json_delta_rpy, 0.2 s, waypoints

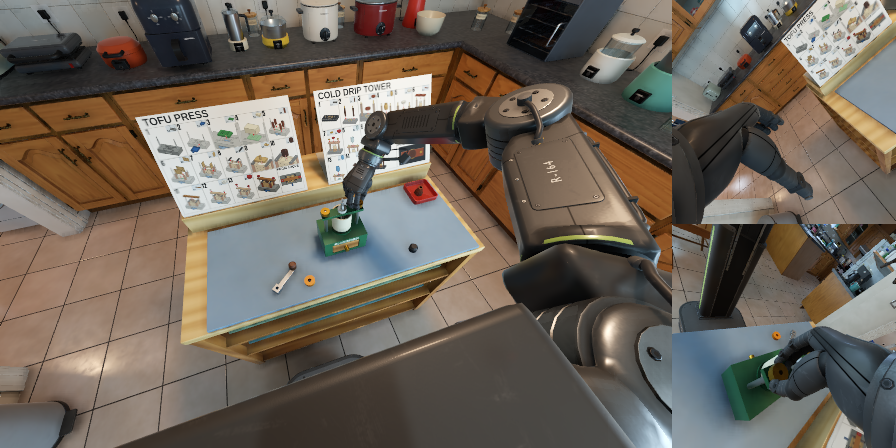R 515 -209 968, 0 -1 -100, -56 83 0, 18, tips 12 23 104, 20 53 105, 5 54 105, -8 34 53, -18 33 48. L 326 489 1186, 0 0 -100, -100 0 0, 81, tips 13 10 103, 18 -89 104, 3 -89 105, -11 -90 102, -24 -88 86. Base. Head -17 54. Camera 124 -20 1465, 55 -17 -81, -29 -96 0

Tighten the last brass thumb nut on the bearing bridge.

{"right": {"position": {"x": -0.6, "y": -0.9, "z": 0.5}, "rotation": {"roll": 0.4, "pitch": 0.0, "yaw": -34.5}, "grip": 0.04, "thumb": {"thumb_x": 3.2, "thumb_y": 15.9, "thumb_z": -4.4}, "index": {"index_x": -1.1, "index_y": -7.6, "index_z": -2.1}, "middle": {"middle_x": -0.1, "middle_y": -6.7, "middle_z": -1.7}, "ring": {"ring_x": 0.0, "ring_y": 0.0, "ring_z": -1.6}, "little": {"little_x": 0.9, "little_y": 0.0, "little_z": -1.6}}, "left": {"position": {"x": -0.8, "y": -0.3, "z": 0.3}, "rotation": {"roll": 0.0, "pitch": -0.1, "yaw": 0.0}}, "base": {"forward": 0.0, "left": 0.1, "turn_left": 0.0}}
